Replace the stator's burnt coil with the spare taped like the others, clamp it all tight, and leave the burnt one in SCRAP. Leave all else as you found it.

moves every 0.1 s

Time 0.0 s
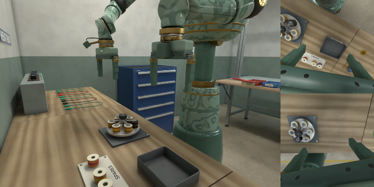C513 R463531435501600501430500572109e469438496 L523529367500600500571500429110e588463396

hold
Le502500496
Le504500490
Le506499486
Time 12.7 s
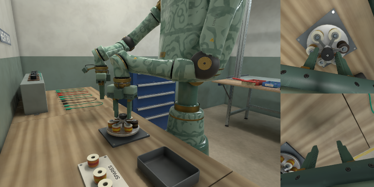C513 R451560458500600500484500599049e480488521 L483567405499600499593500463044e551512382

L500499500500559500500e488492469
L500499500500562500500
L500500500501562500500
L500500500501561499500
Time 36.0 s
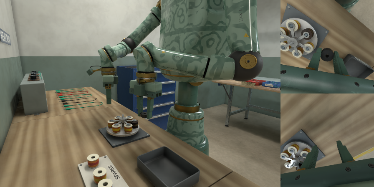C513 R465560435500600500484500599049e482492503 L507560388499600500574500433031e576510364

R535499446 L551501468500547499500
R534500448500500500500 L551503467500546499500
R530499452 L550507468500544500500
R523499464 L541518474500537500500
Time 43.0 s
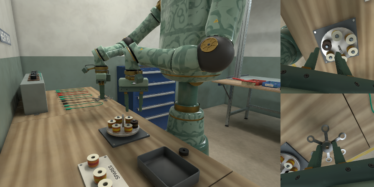C513 R451560457500600500484500599027e481489521 L494560405501600500400501495042e548504357

hold
L501500500
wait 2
L501506500
L501513500500500501500
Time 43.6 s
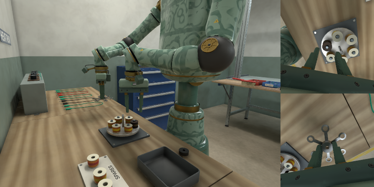C513 R451560457500600500484500599027e481489521 L495562405501600500400501495042e548504357

L501518501
L501520500
L501521500
L501521500
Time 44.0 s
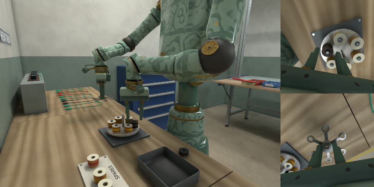C513 R451560457500600500484500599027e481489521 L495569405500600500400500495042e549505359

L500519501
L500515501
L501509500
L501504499
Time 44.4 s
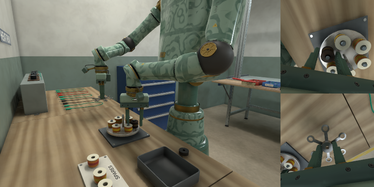C513 R451560457500600500484500599027e481489521 L495576405500600500400500495042e549506360

hold
hold
L500499500500500500460
L500500500500500500460
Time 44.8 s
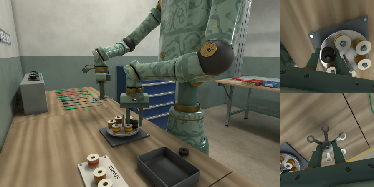C513 R451560457500600500484500599027e481489521 L495576405500600500400500495032e550506360

L500500500500500500463
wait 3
L501499501
L501494500
L501488500
